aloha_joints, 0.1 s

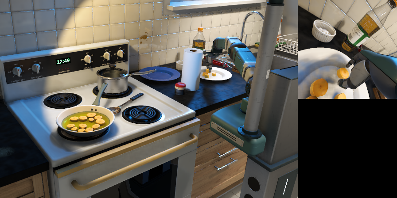R joints 29 73 31 39 -1, 769 -377 30, 0 -1 -100, 88 -47 0, 29, tips 15 17 124, 15 77 125, 6 43 74. Torso joints 657. Base. Camera -722 1067 725, 76 -49 -42, -53 -85 4
[0.506, 1.279, 0.537, 0.679, -0.018, 0.30, 0.015, 0.017, 0.124, 0.015, 0.077, 0.125, 0.006, 0.043, 0.074, 0.657, 0.000, 0.000, 0.000]

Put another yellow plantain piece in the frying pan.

[0.507, 1.286, 0.536, 0.673, -0.018, 0.31, 0.015, 0.016, 0.124, 0.015, 0.077, 0.125, 0.006, 0.043, 0.075, 0.657, 0.000, 0.000, 0.000]
